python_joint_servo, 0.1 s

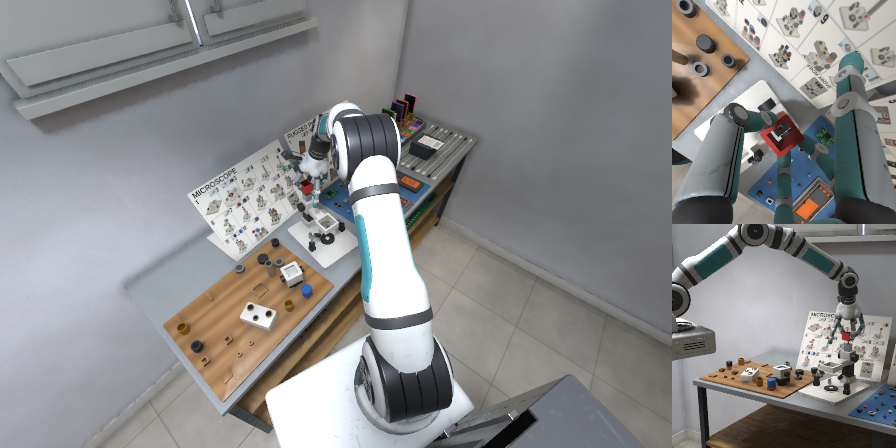R joints 16 47 74 21 51 49, 749 -131 229, 25 21 -95, 24 -96 -15, 37, tips 0 -27 146, 95 -31 143, 15 21 146, -16 21 146, -89 -29 145. Torso joints 721. Base. Camera 12 148 904, 58 -31 -75, -48 -88 0
arm.servo_j([0.288, 0.816, 1.291, 0.362, 0.882, 0.855])
arm.gripper.move(0.037)
arm.move_thumb(0.000, -0.027, 0.146)
arm.move_index(0.095, -0.031, 0.143)
arm.move_middle(0.015, 0.021, 0.146)
arm.move_ring(-0.016, 0.021, 0.146)
arm.move_little(-0.089, -0.029, 0.145)
torso.move(0.721)
base.move(0.000, 0.000, 0.000)

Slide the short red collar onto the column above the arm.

arm.servo_j([0.288, 0.822, 1.287, 0.363, 0.879, 0.853])
arm.gripper.move(0.022)
arm.move_thumb(0.000, -0.007, 0.135)
arm.move_index(0.099, -0.032, 0.139)
arm.move_middle(0.012, 0.004, 0.138)
arm.move_ring(-0.012, 0.004, 0.138)
